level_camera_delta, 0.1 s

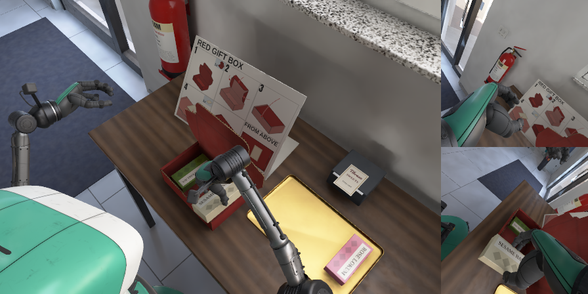R -37 792 399, 20 97 -14, -67 24 70, 54, tips 15 13 124, 23 82 125, 6 82 125, -10 43 56, -22 42 51. L -341 673 651, 94 31 11, 13 -2 -99, 30, tips 15 -25 124, 24 -69 125, 6 -70 126, -10 -40 66, -22 -39 59. Base. Camera 925, -3 82 57, 100 3 0

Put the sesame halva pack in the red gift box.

R486507535501500500485t502527495i499486498m500487497r500500500l500500500 L500500500500500500501t500501500i500500501m500500500r500500500l500500500 B500500500
